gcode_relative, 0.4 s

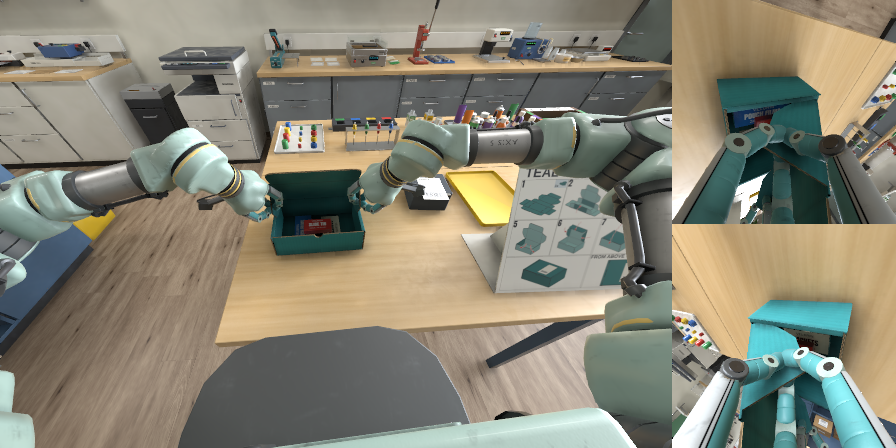R 540 -115 139, 49 26 -83, -74 63 -24, 0, tips 0 -6 145, 7 1 145, -7 7 146. L 540 112 139, 49 -27 -83, 74 63 24, 0, tips 0 5 145, 7 0 145, -6 -7 146. Base. Head -6 46. Camera 105 -8 511, 69 -7 -72, -10 -100 0

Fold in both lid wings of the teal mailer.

T1 G91 G1 X-0.6 Y-2.6 Z-3.0 A-3.3 B-2.2 C5.7 S27.3
T2 G91 G1 X-0.9 Y2.6 Z-2.9 A2.6 B-2.1 C-5.5 S27.2
